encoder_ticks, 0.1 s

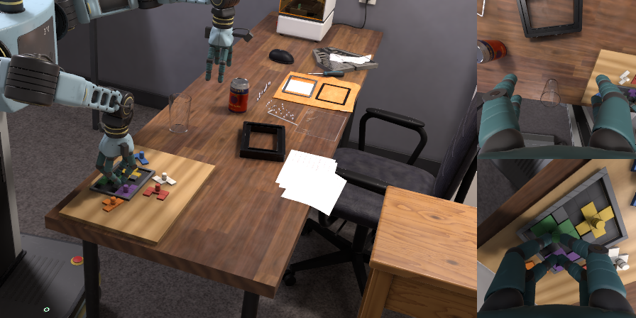R joints 112 36 -127 121 94 -60 31, 374 -119 794, -1 2 -100, 67 74 0, 7, tips 19 -12 131, 19 11 131, -19 7 130, -19 -5 130. L joints 105 39 -92 71 99 -101 123, 561 247 990, 0 0 -100, 0 -100 0, 112, tips 19 66 131, 19 -66 131, -19 -66 131, -19 66 131. Torso joints 605. Base. Camera 839 -1372 1659, -10 85 -51, 98 17 9
3317,2456,600,3430,3117,1366,2400,7,19,-12,131,19,11,131,-19,7,130,-19,-5,130,3241,2490,1004,2860,3170,901,3449,112,19,66,131,19,-66,131,-19,-66,131,-19,66,131,605,0,0,2048

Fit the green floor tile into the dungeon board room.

3310,2452,598,3427,3110,1372,2404,0,19,-4,127,19,-2,125,-19,-4,125,-19,6,125,3241,2490,1004,2860,3170,902,3449,112,19,66,131,19,-66,131,-19,-66,131,-19,66,131,605,0,0,2048
